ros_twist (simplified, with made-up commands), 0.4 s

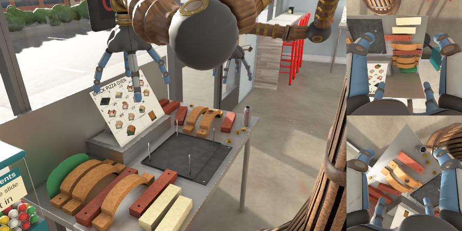R 534 -469 295, 0 0 -100, 0 100 0, 195, tips 0 -110 179, 109 0 179, 0 109 179, -109 0 179. L 558 392 513, 3 -2 -100, -72 69 -3, 195, tips 0 110 179, 110 0 179, 0 -110 179, -110 0 179. Base. Camera 20 1020 787, 48 -76 -43, -86 -51 -4

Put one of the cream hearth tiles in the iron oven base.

right_twist: {linear: {x: 0.000, y: 0.000, z: 0.000}, angular: {x: 0.00, y: 0.00, z: 0.00}}
right_gripper: {position: 0.195}
right_thumb: {thumb_x: 0.000, thumb_y: 0.000, thumb_z: 0.000}
right_index: {index_x: 0.000, index_y: 0.000, index_z: 0.000}
right_middle: {middle_x: 0.000, middle_y: 0.000, middle_z: 0.000}
right_ring: {ring_x: 0.000, ring_y: 0.000, ring_z: 0.000}
left_twist: {linear: {x: -0.010, y: 0.053, z: -0.039}, angular: {x: 0.02, y: 0.06, z: -0.01}}
left_gripper: {position: 0.195}
left_thumb: {thumb_x: 0.000, thumb_y: 0.000, thumb_z: 0.000}
left_index: {index_x: 0.000, index_y: 0.000, index_z: 0.000}
left_middle: {middle_x: 0.000, middle_y: 0.000, middle_z: 0.000}
left_ring: {ring_x: 0.000, ring_y: 0.000, ring_z: 0.000}
cmd_vel: {linear: {x: 0.000, y: 0.000}, angular: {z: 0.000}}
